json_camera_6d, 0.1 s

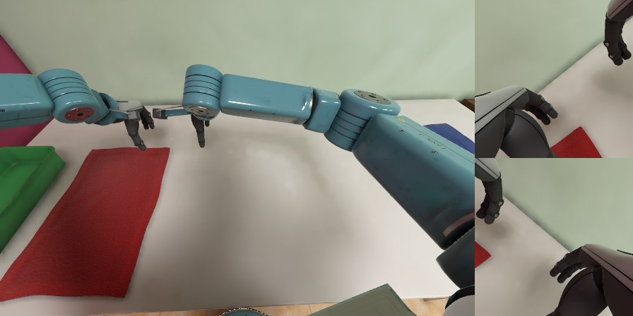R -100 -74 544, -9 63 77, -7 -78 63, 69, tips 15 5 125, 21 89 126, 4 89 125. L -260 -65 537, 8 62 78, 7 78 -62, 69, tips 15 -5 124, 21 -89 126, 4 -89 125. Base. Head -16 48. Camera 1293, 0 -67 -74
{"right": {"position": [-0.100, -0.074, 0.544], "rotation": [-0.993, -0.005, -0.116, -0.069, -0.777, 0.626], "gripper": 0.069, "thumb": [0.015, 0.005, 0.125], "index": [0.021, 0.089, 0.126], "middle": [0.004, 0.089, 0.125]}, "left": {"position": [-0.260, -0.065, 0.537], "rotation": [0.994, -0.107, -0.017, 0.073, 0.778, -0.623], "gripper": 0.069, "thumb": [0.015, -0.005, 0.124], "index": [0.021, -0.089, 0.126], "middle": [0.004, -0.089, 0.125]}, "base": [0.000, 0.000, 0.000], "head": [-0.280, 0.839]}

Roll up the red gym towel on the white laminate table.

{"right": {"position": [-0.099, -0.074, 0.544], "rotation": [-0.993, -0.005, -0.117, -0.069, -0.777, 0.626], "gripper": 0.069, "thumb": [0.015, 0.005, 0.125], "index": [0.021, 0.089, 0.126], "middle": [0.004, 0.088, 0.125]}, "left": {"position": [-0.259, -0.065, 0.537], "rotation": [0.994, -0.106, -0.017, 0.073, 0.779, -0.623], "gripper": 0.070, "thumb": [0.015, -0.005, 0.124], "index": [0.021, -0.089, 0.125], "middle": [0.004, -0.089, 0.125]}, "base": [0.016, 0.052, -0.009], "head": [-0.281, 0.839]}
